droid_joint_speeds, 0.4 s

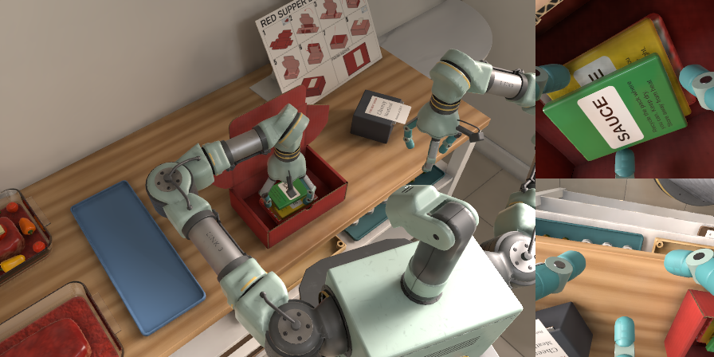R joints 111 52 -77 121 -116 138 114, 369 -243 173, 0 0 -100, 3 100 0, 68, tips 0 -42 147, 37 21 147, -37 21 147. L joints 97 26 -86 107 -121 116 150, 452 77 53, 0 0 -100, -29 96 0, 92, tips 0 54 146, 47 -27 146, -47 -27 146. Torso joints 274. Base. Camera -256 354 1058, 59 -19 -78, -32 -95 -1

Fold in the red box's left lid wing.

[0.00, 0.00, 0.00, 0.00, 0.00, 0.00, 0.00, 0.52, 0.000, 0.000, 0.000, 0.000, 0.000, 0.000, 0.000, 0.000, 0.000, 0.36, 0.11, 0.05, -0.03, 0.25, 0.20, -0.49, 0.35, 0.000, 0.000, 0.000, 0.000, 0.000, 0.000, 0.000, 0.000, 0.000, 0.000, 0.000, 0.000, 0.000]
